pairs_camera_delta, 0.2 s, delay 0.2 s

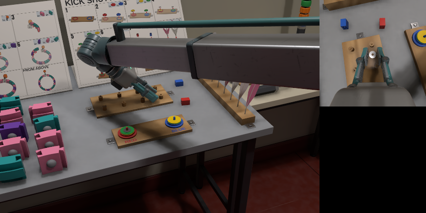R -25 -38 1113, 72 53 46, 15 52 -84, 24. Base. Camera 585, -3 -85 -53

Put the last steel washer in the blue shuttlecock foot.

position x=+0 y=+1 z=+2 grip=-8 | base forward=+0 left=+0 turn_left=+0.0
